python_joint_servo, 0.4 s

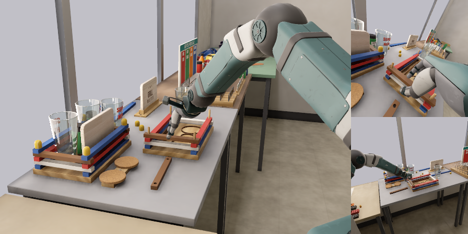R joints 92 54 75 1 31, 60 -760 899, 30 -29 -91, -44 -89 14, 18, tips 15 24 124, 15 70 126, 6 44 74. Torso joints 608. Base. Camera 502 214 1312, -41 -86 -32, -90 43 1
arm.servo_j([1.611, 0.937, 1.317, 0.017, 0.535])
arm.gripper.move(0.018)
arm.move_thumb(0.015, 0.024, 0.124)
arm.move_index(0.015, 0.070, 0.126)
arm.move_middle(0.006, 0.044, 0.074)
torso.move(0.608)
base.move(0.000, 0.000, 0.000)

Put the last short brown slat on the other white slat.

arm.servo_j([1.583, 0.896, 1.378, -0.011, 0.246])
arm.gripper.move(0.019)
arm.move_thumb(0.015, 0.023, 0.125)
